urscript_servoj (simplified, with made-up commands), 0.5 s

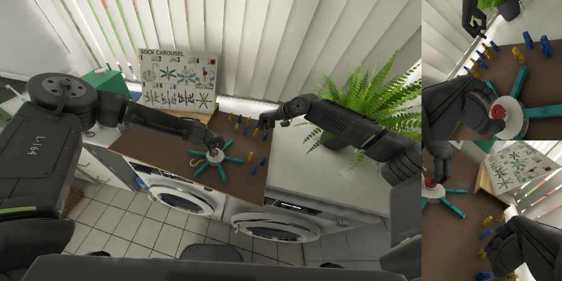R joints 75 51 -81 84 90 -51 -16, 604 -219 124, 0 0 -100, 71 71 0, 0, tips 18 37 68, 14 40 105, 6 37 62, -9 34 56, -19 33 50. L joints 100 23 -124 105 52 -34 66, 503 -7 80, 0 0 -100, -74 67 0, 36, tips 12 -15 104, 20 -63 105, 5 -64 105, -8 -34 55, -18 -33 50. Torso joints 804. Base. Head 2 49. Camera 132 2 580, 65 3 -76, 4 -100 0
right: servoj([1.3176, 0.8818, -1.4153, 1.4634, 1.5772, -0.8849, -0.2761])
right: rq_move(255)
right: set_thumb([0.018, 0.037, 0.068])
right: set_index([0.014, 0.040, 0.105])
right: set_middle([0.006, 0.037, 0.062])
right: set_ring([-0.009, 0.034, 0.056])
right: set_little([-0.019, 0.033, 0.050])
left: servoj([1.7534, 0.3942, -2.1723, 1.8369, 0.9004, -0.5987, 1.1583])
left: rq_move(141)
left: set_thumb([0.012, -0.015, 0.104])
left: set_index([0.020, -0.063, 0.105])
left: set_middle([0.005, -0.064, 0.105])
left: set_ring([-0.008, -0.034, 0.055])
left: set_little([-0.018, -0.033, 0.050])
set_torso([0.804])
set_base([0.000, 0.000, 0.0000])
set_head([0.0390, 0.8596])

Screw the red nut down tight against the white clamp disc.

right: set_thumb([0.017, 0.037, 0.067])
right: set_middle([0.005, 0.037, 0.062])
right: set_little([-0.018, 0.033, 0.051])
left: servoj([1.6966, 0.3880, -2.1745, 1.7744, 0.8674, -0.5688, 1.1526])
left: rq_move(168)
left: set_thumb([0.012, -0.020, 0.104])
left: set_index([0.020, -0.058, 0.105])
left: set_middle([0.005, -0.059, 0.105])
left: set_ring([-0.008, -0.034, 0.056])
left: set_little([-0.018, -0.032, 0.050])
set_base([0.000, 0.000, 0.0002])
